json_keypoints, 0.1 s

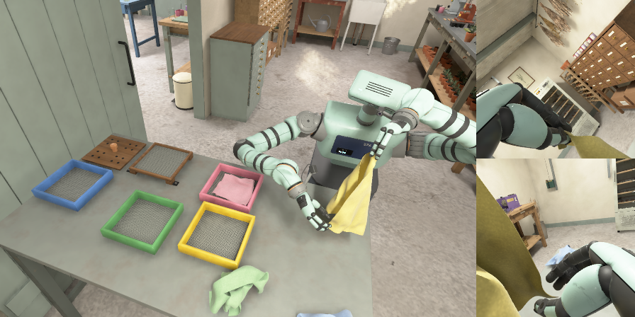R 607 -85 166, -5 86 -51, 100 6 0, 22, tips 13 22 105, 18 57 105, 4 57 105. L 557 -26 416, 52 -24 -82, -74 34 -57, 0, tips 12 -35 105, 19 -41 105, 4 -41 105. Base. Camera 1230 -201 858, -74 -22 -63, -32 94 4
{"right": {"points": [612.6, -188.6, 227.3, 585.5, -86.5, 166.4, 627.8, -84.0, 166.5], "thumb": [12.7, 21.9, 104.7], "index": [17.8, 56.8, 105.1], "middle": [3.7, 56.9, 105.0]}, "left": {"points": [494.2, 3.3, 514.7, 549.2, -22.1, 410.6, 564.1, -29.0, 422.1], "thumb": [12.0, -34.9, 105.3], "index": [19.1, -40.5, 105.0], "middle": [3.8, -40.9, 105.0]}, "base": [0.0, 0.0, 0.000]}

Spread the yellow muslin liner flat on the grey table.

{"right": {"points": [611.9, -187.0, 227.0, 584.8, -84.9, 166.2, 627.0, -82.4, 166.3], "thumb": [13.0, 21.9, 104.0], "index": [17.8, 56.9, 105.2], "middle": [3.7, 56.8, 104.4]}, "left": {"points": [494.1, 3.2, 514.7, 549.2, -22.2, 410.7, 564.1, -29.1, 422.1], "thumb": [14.3, -52.0, 98.8], "index": [16.3, -29.8, 100.4], "middle": [4.0, -37.0, 103.0]}, "base": [0.1, 0.1, 0.000]}
